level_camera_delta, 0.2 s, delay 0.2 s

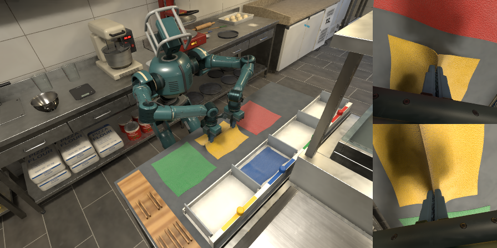R 62 826 805, -1 100 -1, 64 0 -76, 2. L 199 826 910, 0 100 0, 64 1 -77, 2. Base. Camera 876, -6 65 75, 100 9 0

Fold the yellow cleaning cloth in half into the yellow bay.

R500463500500500500502 L500463500500500500502 B500500500
